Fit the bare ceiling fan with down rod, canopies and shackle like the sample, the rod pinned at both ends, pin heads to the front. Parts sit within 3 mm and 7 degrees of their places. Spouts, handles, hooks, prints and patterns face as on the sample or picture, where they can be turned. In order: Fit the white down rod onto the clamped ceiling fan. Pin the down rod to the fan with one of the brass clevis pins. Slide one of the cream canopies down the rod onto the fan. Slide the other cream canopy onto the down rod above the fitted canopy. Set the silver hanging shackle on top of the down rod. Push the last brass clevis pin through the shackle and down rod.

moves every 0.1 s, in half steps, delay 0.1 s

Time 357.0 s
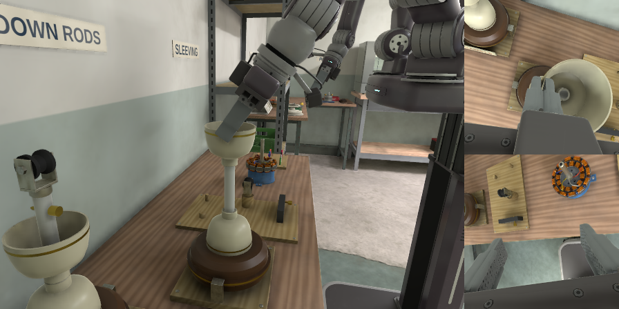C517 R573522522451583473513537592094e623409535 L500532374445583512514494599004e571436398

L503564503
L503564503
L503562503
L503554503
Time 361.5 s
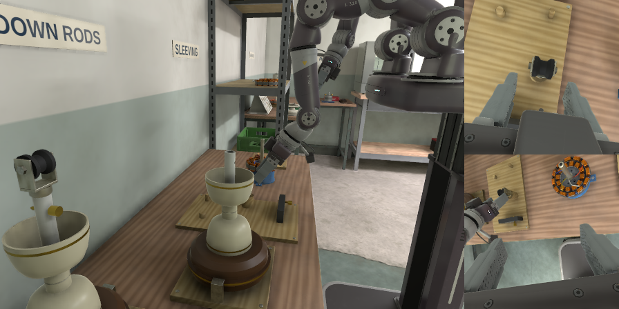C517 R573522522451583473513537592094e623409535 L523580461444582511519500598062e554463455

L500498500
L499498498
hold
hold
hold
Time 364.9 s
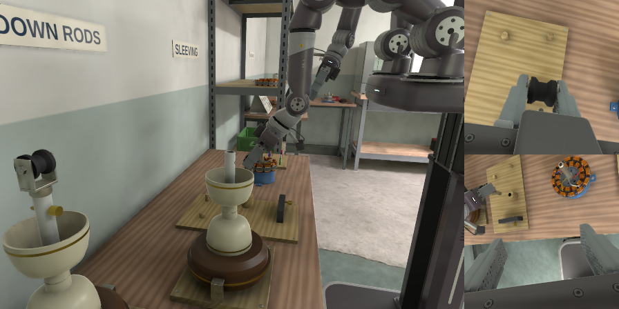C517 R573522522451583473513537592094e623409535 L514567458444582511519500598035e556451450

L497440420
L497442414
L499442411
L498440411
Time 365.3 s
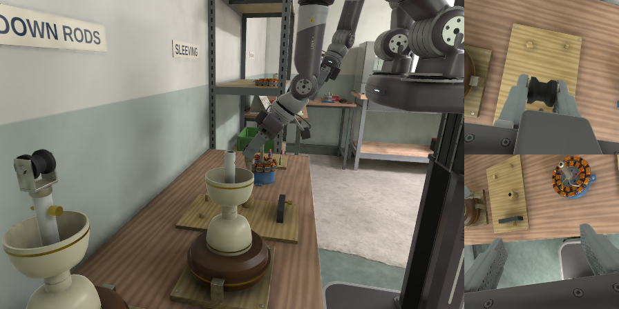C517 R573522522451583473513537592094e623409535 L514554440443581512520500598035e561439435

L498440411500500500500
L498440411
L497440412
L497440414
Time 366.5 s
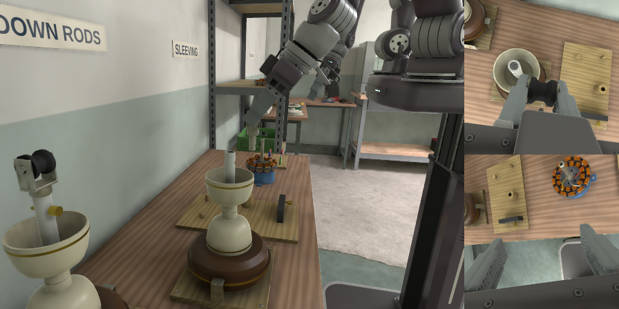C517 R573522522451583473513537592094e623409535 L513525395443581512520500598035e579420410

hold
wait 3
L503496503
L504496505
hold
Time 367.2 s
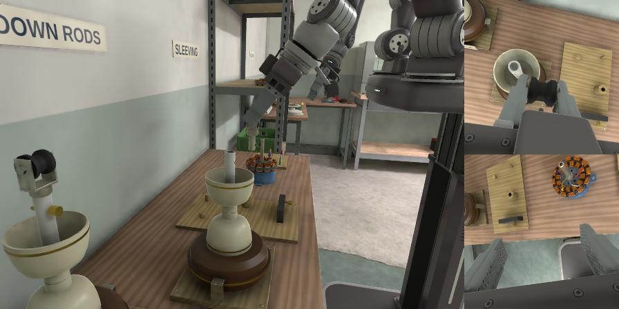C517 R573522522451583473513537592094e623409535 L513525395443581512521500598035e579420410

hold
hold
L490484491
L477472478
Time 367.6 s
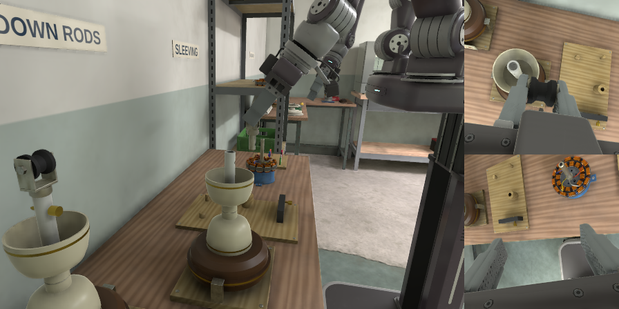C517 R573522522451583473513537592094e623409535 L512524395443581512521500598035e579420410

L469474471497500499500
L463480468
L463492468
L469500471
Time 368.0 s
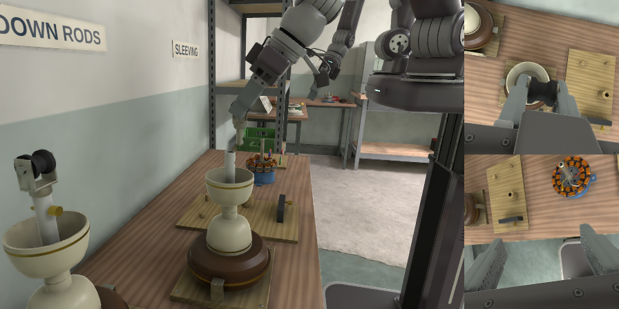C517 R573522522451583473513537592094e623409535 L504520388444582511521500598035e577422408

L483506483
L496510495501500502500
L503512501
L501514504
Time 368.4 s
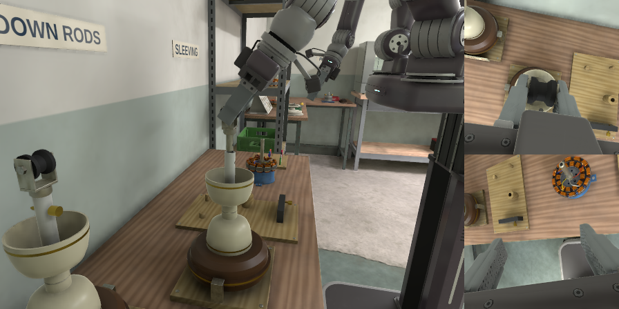C517 R573522522451583473513537592094e623409535 L501523386444582512521500598035e574426406

L501522502
L501528502
L503528501
L507526502
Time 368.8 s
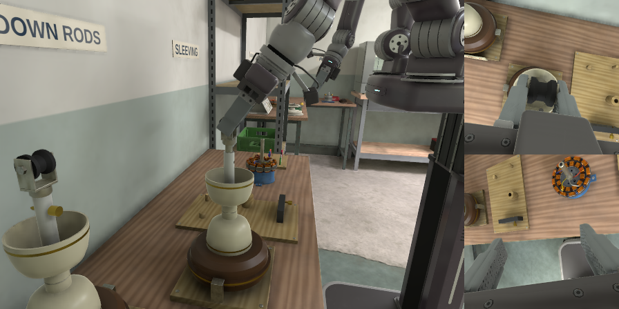C517 R573522522451583473513537592094e623409535 L501529386444582512521500598035e572429404

L506514500
L504502501
hold
hold
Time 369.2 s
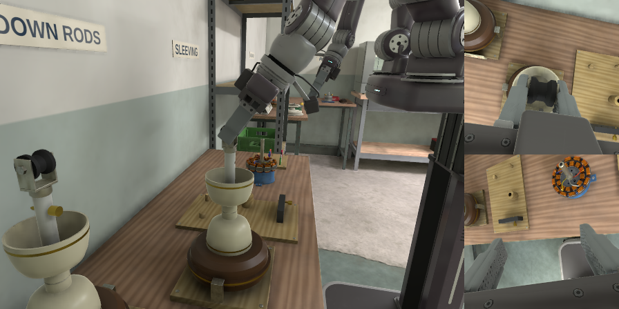C517 R573522522451583473513537592094e623409535 L501531386443582512521500598035e571431404

L503500501500500500521
hold
hold
hold
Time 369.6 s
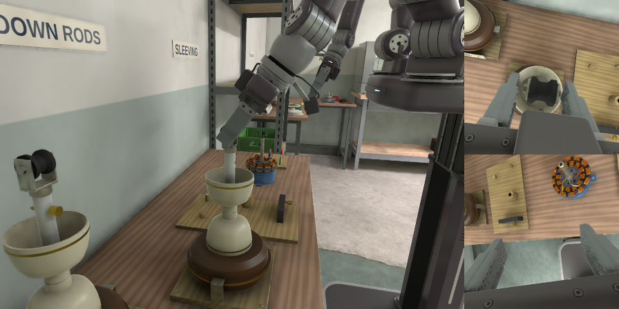C517 R573522522451583473513537592094e623409535 L501532385443582512521500598056e571431403

L507496502
L529490498
L554488491
L576490494
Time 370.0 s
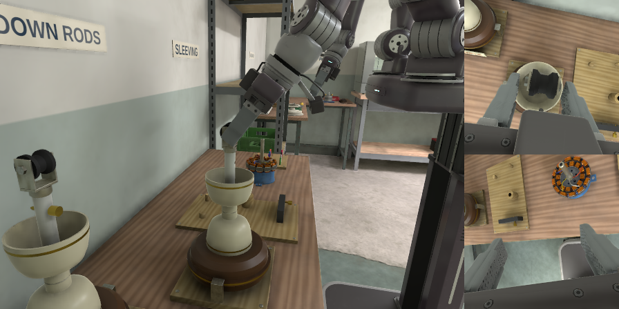C517 R573522522451583473513537592094e623409535 L507531385443582512521500598056e574428403

L586498504
L573520527
L555542555500500500500
L544556571501500502500
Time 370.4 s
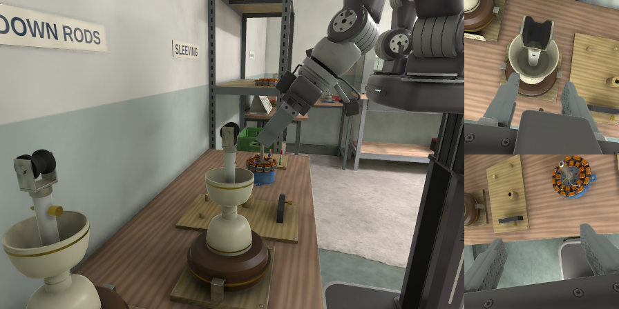C517 R573522522451583474513537592094e623409535 L522535390443581512521500598056e579425403

L541560579501500502476
L541562579e469534513
L542560578e463540515
L544562578e458550519
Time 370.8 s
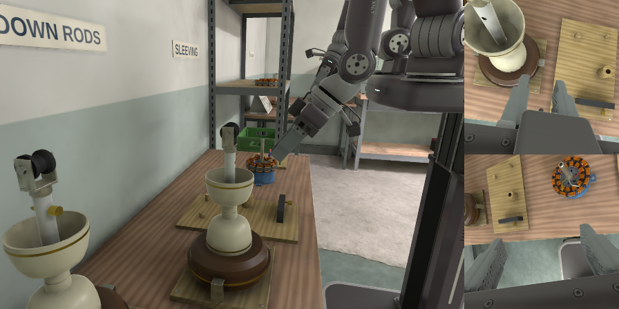C517 R573522522451583474513537592094e622409535 L530548407442581512521500598032e573433406

L544562576e455558522
L542560576498500501500e452564532
Re500500500 L542560578e455572546
L542560578500498500500
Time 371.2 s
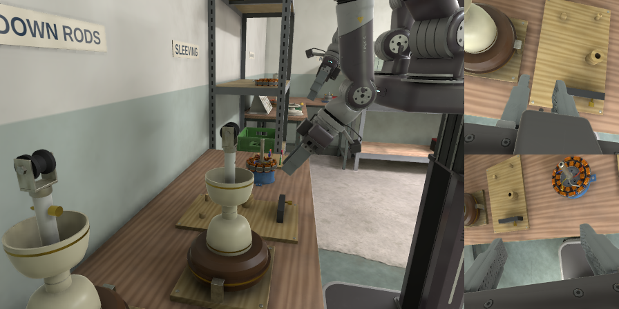C517 R573522522451583474513537592094e623409534 L539562423442581511520501598032e563447413

L542560578
L542562578
L542562578499500498500
L542560578
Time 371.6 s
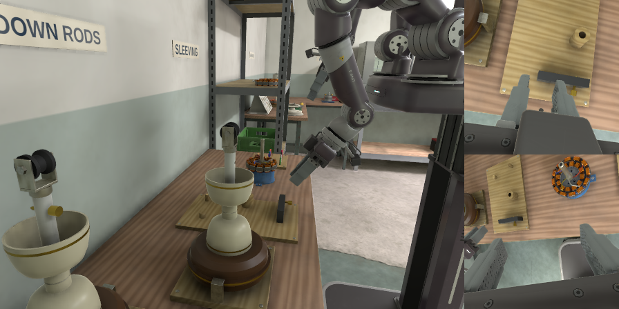C517 R573522522451583474514537592094e623409534 L547576440443581511519501598032e555465431

L542558576501500497500
L536548566
L528536549
L516520526
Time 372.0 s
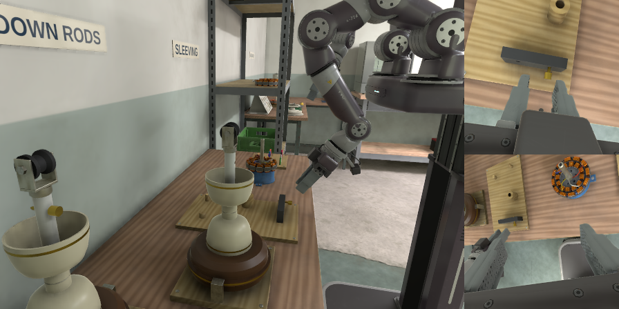C517 R573522522451583473513537592094e623409534 L555586454444582511519500598032e556478455

hold
hold
hold
L502498499
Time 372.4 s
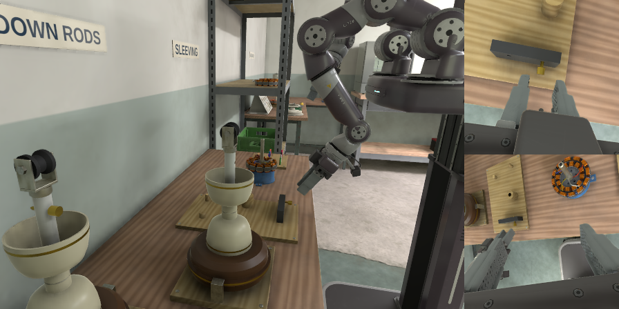C517 R573522522451583473513537592094e623409535 L555587455444582511519500598032e556479457

hold
hold
hold
L501498497
hold
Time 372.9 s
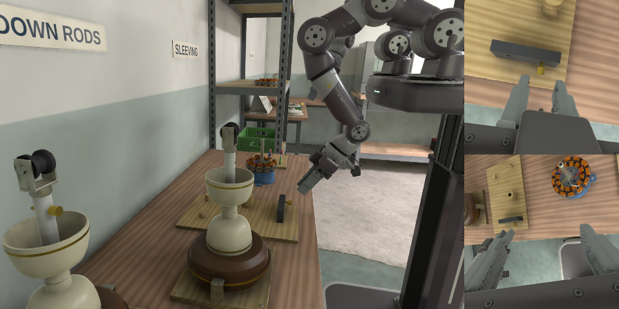C517 R573522522451583473513537592094e623409535 L555587455444582511519500598032e556479457

hold
hold
L492520503501500502500
L484540503501500504500
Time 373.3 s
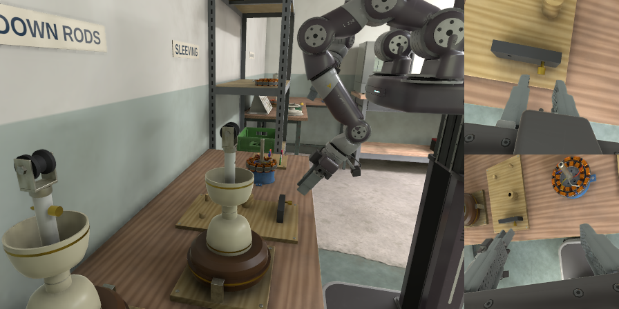C517 R573522522451583473513537592094e623409535 L555588454444582511519500598032e556481456

L482548504501500504500
L482544504499500504500
L486538503
L492530501
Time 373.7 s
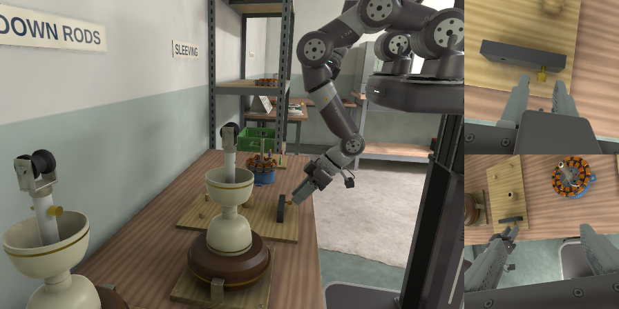C517 R573522522451583473513537592094e623409534 L551598455441580511519501598032e557490457

L498516501
hold
hold
L502498499500502500468
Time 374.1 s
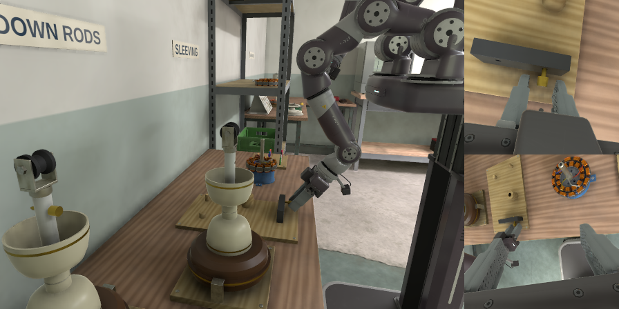C517 R573522522451583473513537592094e623409535 L550601456441580511519501598032e557492456

hold
hold
hold
hold
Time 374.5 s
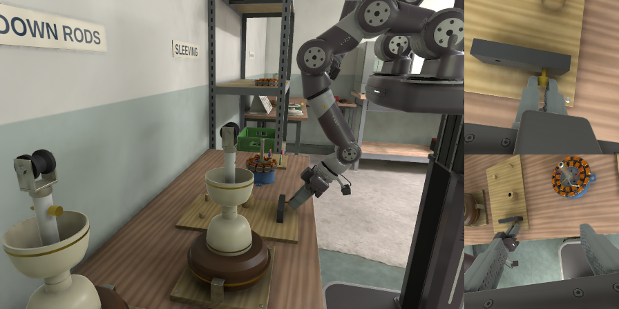C517 R573522522451583473513537592094e623409535 L550601456441580512520501598012e557492456

hold
L520500495
L538500493
L547500490
L543496485
L519480470
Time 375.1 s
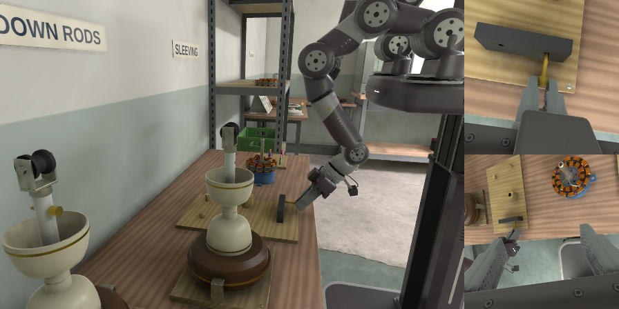C517 R573522522451583473513537592094e623409535 L557601454441580512520501598012e559495455

L493462456
L472446440
L461436431
L456432429500500500500
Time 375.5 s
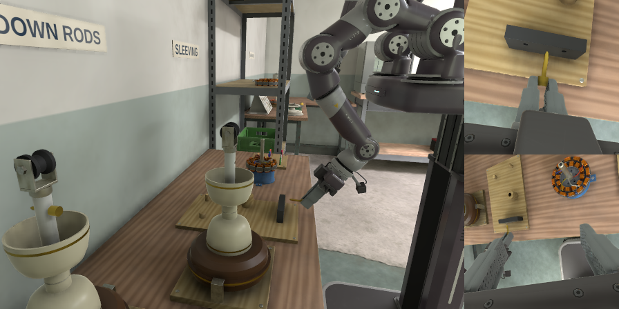C517 R573522522451583473513537592094e623409535 L555593444441580512520500598012e555484432

L456430429499500498500
L456430431
L455430431499500498500
L455430431
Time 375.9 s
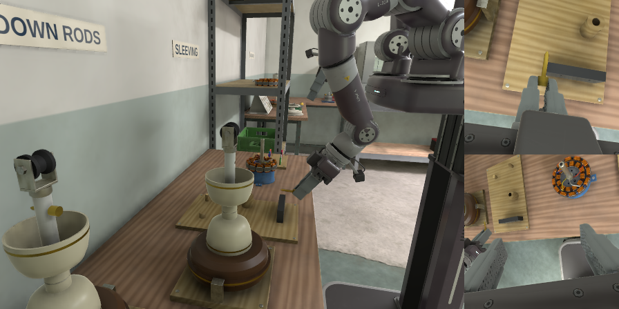C517 R573522522451583473513537592094e623409535 L545578428442581512520500598012e559463413

L455430431499500498500
L456430431
L456430431499500496500
L455430431
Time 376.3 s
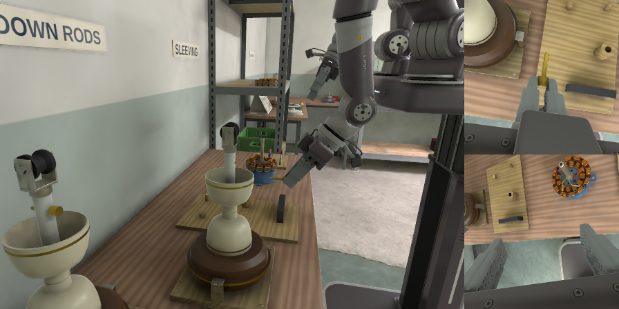C517 R573522522451583473513537592094e623409535 L535563413443582512521500598012e567445405

L455432433499500496500
L458436434
L460442436499500498500
L463460437
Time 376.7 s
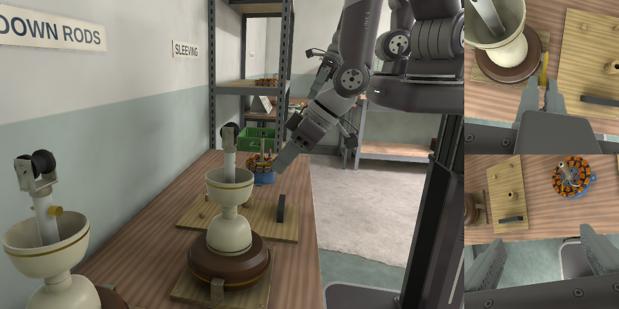C517 R573522522451583473513537592094e623409535 L526549398446583511521500598012e573433402

L463478437499500498500
L467492442
L475498452
L488500472
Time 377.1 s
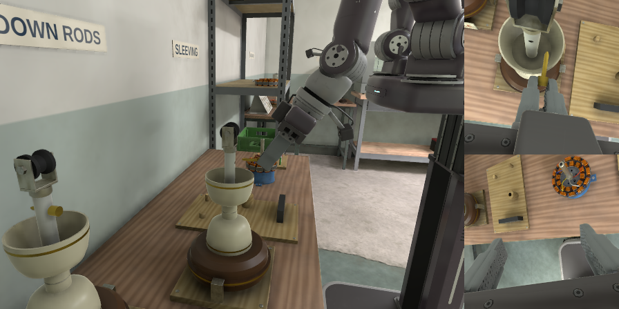C517 R573522522451583473513537592094e623409535 L518546385447584511521500598012e573435397

hold
hold
hold
hold
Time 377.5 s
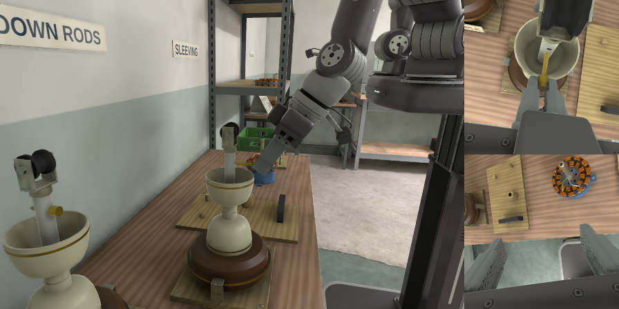C517 R573522522451583473513537592094e623409535 L517546382447584511521501598012e573436397

L501498502
L499498503
L495498504501500502500
L491496505
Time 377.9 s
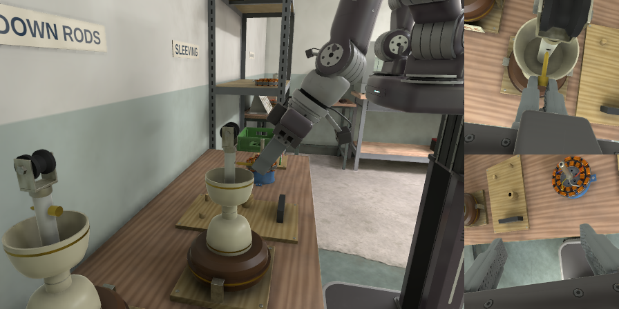C517 R573522522451583473513537592094e623409535 L517546383447584511521500598012e573436397

L491496505503500501500
L491496503
L491496503
L489498504
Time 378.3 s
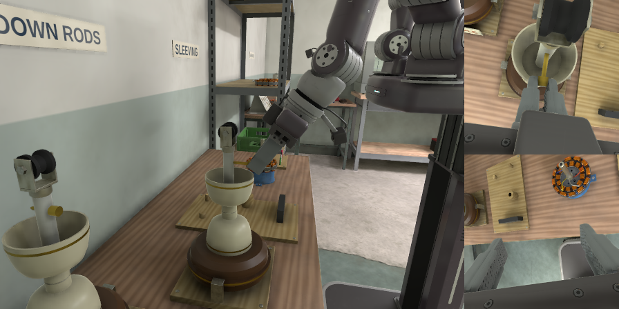C517 R573522522451583473513537592094e623409535 L514546383446583512521499598012e572437397

L489498506
L491496505
L491496505
L491496503
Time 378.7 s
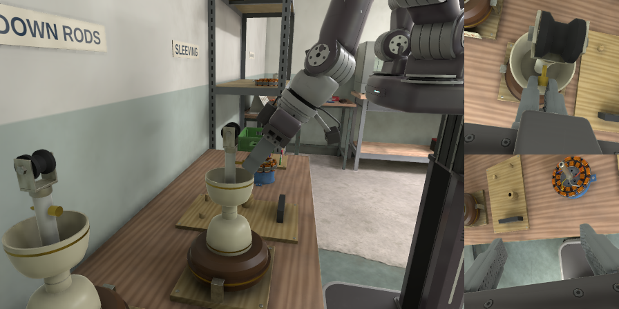C517 R573522522451583473513537592094e623409535 L512546384446583512521499598012e571437398

L491498503
L493498505
L491496505
L491496503
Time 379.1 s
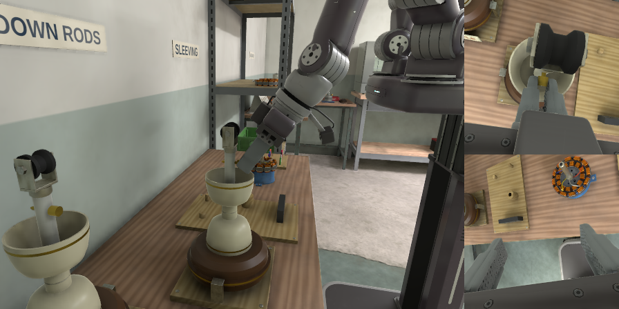C517 R573522522451583473513537592094e623409535 L509546384446583512521499598012e570438399

L491498503
L491498503
L495498504
L497498503
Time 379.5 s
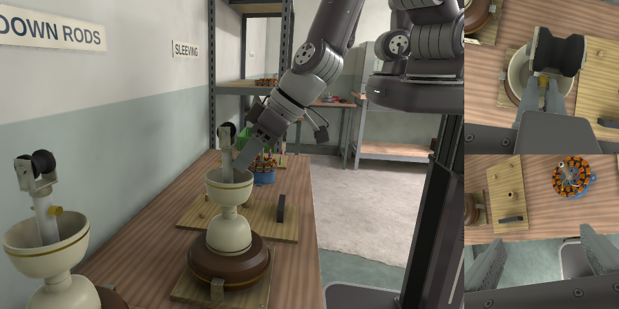C517 R573522522451583473513537592094e623409534 L507546385446583512521499598012e569439399

hold
hold
L501498502
L503498501
L504498501
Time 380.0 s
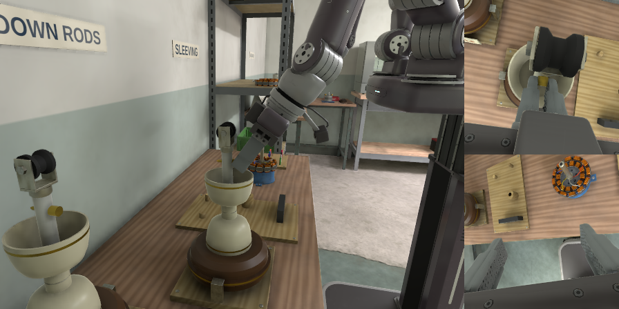C517 R573522522451583473513537592094e623409535 L507546385446583512521499598012e569439399

L507498502500500500518
L507498502
hold
hold
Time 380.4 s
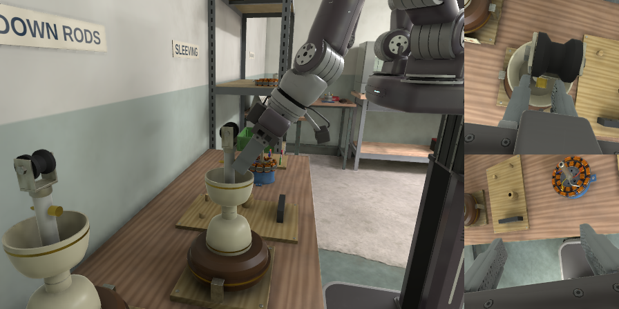C517 R573522522451583473513537592094e623409535 L508546385446583512521499598030e569438399

L506496500
L527494497
L547492494
L556488508
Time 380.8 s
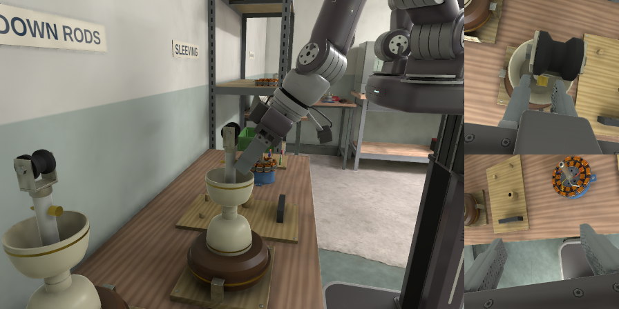C517 R572522522451583473513537592094e623409535 L511545384446583512521499598030e572436398

L556484527
L545478554
L535474577
L532472591
